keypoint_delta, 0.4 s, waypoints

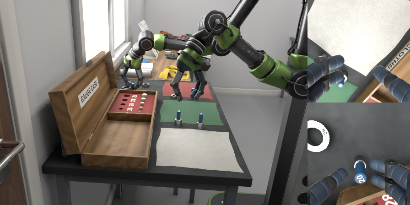R -94 412 1280, 0 100 0, 92 0 -40, 30, tips 0 -24 146, 12 23 146, -12 23 146. L 120 299 836, 0 100 0, -90 0 -45, 39, tips 0 29 146, 12 -28 147, -12 -28 147. Base. Camera 464, 1 36 93, 100 -3 0

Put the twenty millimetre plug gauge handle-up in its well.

R500501500508499496492499503t500504500i500497500m500497500 L500500500496500498504500502t500500500i500500500m500500500 B500499500
